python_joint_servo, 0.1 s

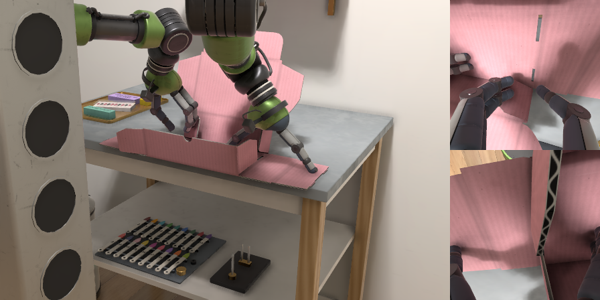R joints -23 8 64 -37 -89 -57, 468 -132 757, 8 0 -100, 4 100 1, 126, tips 0 -103 127, 12 103 128, -12 102 129. L joints -22 -1 84 -32 -82 -58, 483 105 806, 27 -20 -94, 5 98 -20, 35, tips 0 27 145, 12 -27 147, -12 -25 146. Torso joints 742. Base. Camera -512 -556 1170, 83 45 -34, 48 -88 2
right.servo_j([-0.399, 0.145, 1.121, -0.646, -1.551, -0.991])
right.gripper.move(0.126)
right.move_thumb(0.000, -0.103, 0.127)
right.move_index(0.012, 0.103, 0.128)
right.move_middle(-0.012, 0.102, 0.129)
left.servo_j([-0.391, -0.015, 1.463, -0.564, -1.427, -1.021])
left.gripper.move(0.035)
left.move_thumb(0.000, 0.027, 0.145)
left.move_index(0.012, -0.027, 0.147)
left.move_middle(-0.012, -0.025, 0.146)
torso.move(0.742)
base.move(0.000, 0.000, 0.000)

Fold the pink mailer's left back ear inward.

right.servo_j([-0.409, 0.163, 1.063, -0.662, -1.543, -0.961])
right.move_thumb(0.000, -0.099, 0.130)
right.move_index(0.012, 0.098, 0.131)
right.move_middle(-0.012, 0.103, 0.128)
left.servo_j([-0.405, 0.018, 1.425, -0.563, -1.430, -1.006])
left.gripper.move(0.036)
left.move_index(0.012, -0.026, 0.146)
left.move_middle(-0.012, -0.027, 0.147)
torso.move(0.741)
